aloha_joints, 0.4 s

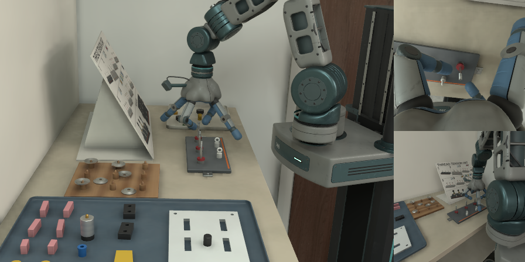R joints -52 102 12 120 0 47 94, 373 -117 41, 1 0 -100, -80 -59 -1, 41, tips 0 -30 128, 124 0 138, 0 30 128, -124 0 139. Torso joints 549. Base. Camera 872 1170 504, -34 -89 -32, -94 34 4
[-0.910, 1.781, 0.209, 2.103, -0.008, 0.827, 1.641, 0.26, 0.000, -0.030, 0.128, 0.124, 0.000, 0.138, 0.000, 0.030, 0.128, -0.124, 0.000, 0.139, 0.549, 0.000, 0.000, 0.000]

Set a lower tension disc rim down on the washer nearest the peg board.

[-0.956, 1.732, 0.106, 2.105, -0.001, 0.931, 1.706, 0.26, 0.000, -0.030, 0.127, 0.124, 0.000, 0.138, 0.000, 0.030, 0.127, -0.124, 0.000, 0.138, 0.549, 0.000, 0.000, 0.000]
